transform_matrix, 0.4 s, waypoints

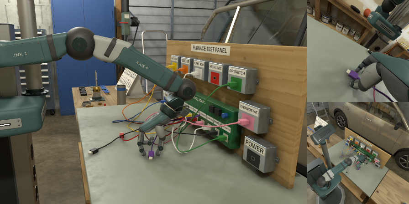R 159 533 17, 12 -3 -99, -31 -95 -1, 17, tips 15 24 124, 15 70 125, 7 44 75. Base. Camera 945 286 395, -92 30 -24, 31 95 0
matrix: 0.944 -0.306 0.122 0.159 -0.305 -0.952 -0.030 0.533 0.126 -0.009 -0.992 0.017; gripper: 0.017; thumb: 0.015 0.024 0.124; index: 0.015 0.070 0.125; middle: 0.007 0.044 0.075
base: 0.000 0.000 0.000

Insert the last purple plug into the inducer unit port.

matrix: 0.944 -0.306 0.122 0.159 -0.305 -0.952 -0.030 0.532 0.126 -0.009 -0.992 0.017; gripper: 0.007; thumb: 0.015 0.031 0.124; index: 0.015 0.061 0.125
